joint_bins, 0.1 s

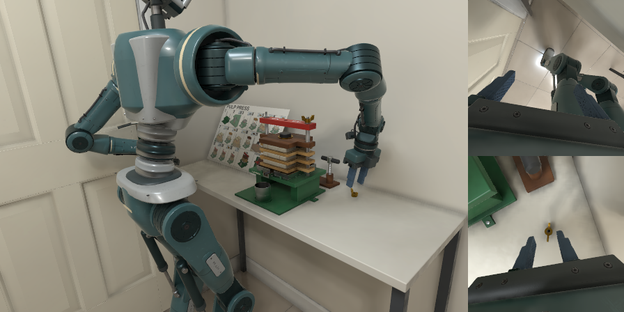R joints 87 47 -125 73 -66 47 -62, 513 -321 828, 5 21 -98, 97 -22 0, 40. L joints -49 19 2 124 -159 76 -156, 119 270 716, -3 -11 -99, 29 -95 9, 110. Torso joints 452. Base. Camera -377 -803 1239, 59 75 -30, 77 -63 -7

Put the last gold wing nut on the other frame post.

131 121 124 129 118 133 138 92 128 128 128 128 128 128 128 255 128 128 128 128
